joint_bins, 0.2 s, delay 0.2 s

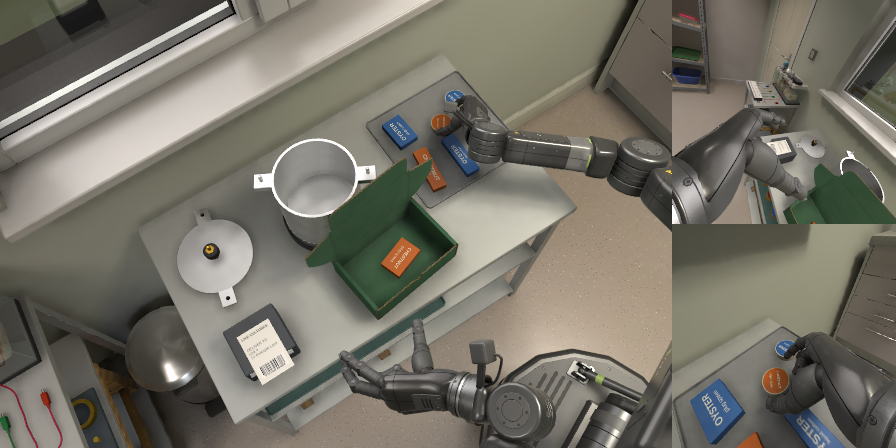R joints 66 36 -53 74 12 -83 127, 706 -369 52, 61 5 -79, 8 -100 0, 46, tips 15 5 125, 15 88 125, 6 43 74, -10 40 66, -21 39 60. L joints 134 58 -84 130 63 -98 146, 485 219 412, 74 -38 -56, -48 -88 -3, 96, tips 15 12 123, 24 -105 124, 6 -106 125, -10 -40 67, -21 -39 59. Torso joints 190. Base. Camera 366 349 1294, 30 -26 -92, -81 -58 -10

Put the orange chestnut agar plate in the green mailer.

126 125 127 120 125 134 129 122 128 128 128 128 128 128 128 128 128 128 128 128 128 128 128 128 128 128 128 128 128 128 255 128 128 128 128 128 128 128 128 128 128 128 128 128 128 128 128 128 128 128
